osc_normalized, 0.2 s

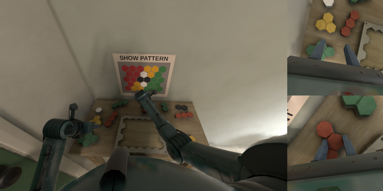R 573 -156 23, 28 -34 -90, -76 -64 1, 40. L 441 196 116, 52 -12 -85, -22 -97 0, 51. Base. Head -11 44. Camera 110 -16 606, 71 -14 -69, -20 -98 0

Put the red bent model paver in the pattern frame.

[0.000, 0.001, 0.010, 0.000, 0.000, 0.000, 0.46, 0.000, 0.000, 0.000, 0.000, 0.000, 0.000, 0.08, 0.000, 0.000, 0.000, 0.000, 0.000]
